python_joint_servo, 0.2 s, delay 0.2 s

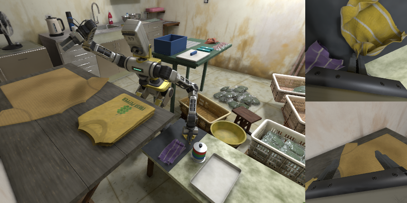R joints 130 33 -77 86 60 -106 -120, 515 -226 750, 81 -35 -46, -39 -92 1, 110. L joints -50 31 33 103 46 -63 9, 144 512 25, 13 8 -99, -50 87 0, 3. Torso joints 115. Base. Camera 1018 773 1003, -68 -47 -56, -56 83 -2
right.servo_j([2.273, 0.573, -1.350, 1.509, 1.047, -1.857, -2.088])
right.gripper.move(0.110)
left.servo_j([-0.866, 0.543, 0.583, 1.798, 0.802, -1.098, 0.162])
left.gripper.move(0.003)
torso.move(0.115)
base.move(0.000, 0.000, 0.000)

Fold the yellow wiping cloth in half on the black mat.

right.servo_j([2.274, 0.571, -1.350, 1.507, 1.047, -1.857, -2.088])
left.servo_j([-0.872, 0.541, 0.587, 1.800, 0.806, -1.095, 0.157])
left.gripper.move(0.030)
